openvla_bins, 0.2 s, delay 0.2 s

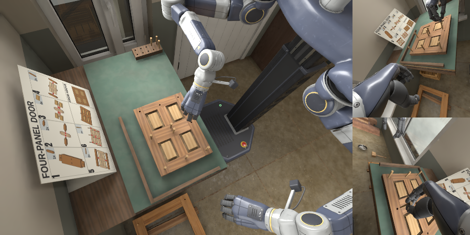R 69 -9 773, -9 39 92, -38 84 -39, 1, tips 15 38 124, 24 53 126, 6 54 125, -10 41 60, -21 39 55. L 200 294 637, -8 39 92, 94 34 -6, 45, tips 14 -17 125, 21 -78 126, 4 -77 126, -13 -78 122, -28 -80 109. Base. Camera 825, 8 -39 -92

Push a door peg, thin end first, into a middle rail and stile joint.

129 128 129 128 128 128 1 128 128 128 128 128 128 128 128 128 128 128 128 128 128 128 128 128 128 128 128 128 119 128 128 128 128 128 128 128 128 128 128 128 128 128 128 128 128 128 128
